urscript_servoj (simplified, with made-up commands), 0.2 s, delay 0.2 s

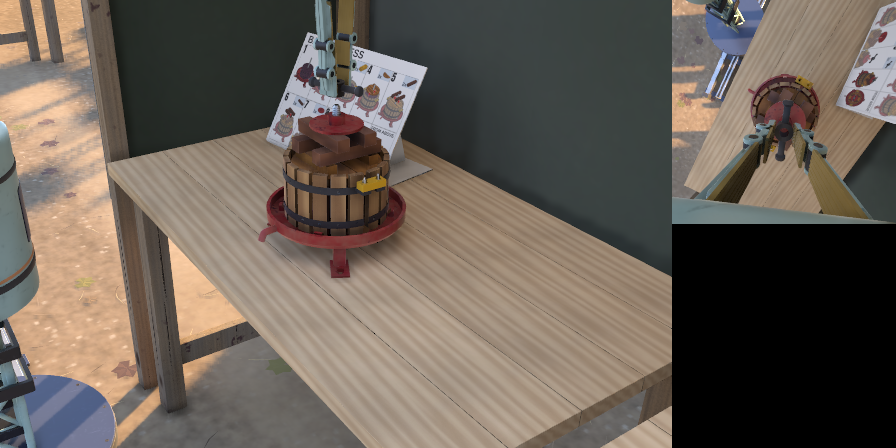R joints 28 29 104 -1 46 41, 672 -348 1096, 0 -2 -100, 93 38 -1, 33. Torso joints 153. Camera -70 -1513 1531, 47 74 -47, 84 -54 0
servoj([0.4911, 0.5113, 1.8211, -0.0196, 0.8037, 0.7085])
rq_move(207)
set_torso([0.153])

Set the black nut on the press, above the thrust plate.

servoj([0.4931, 0.5165, 1.8193, -0.0072, 0.8067, 0.6977])
rq_move(221)
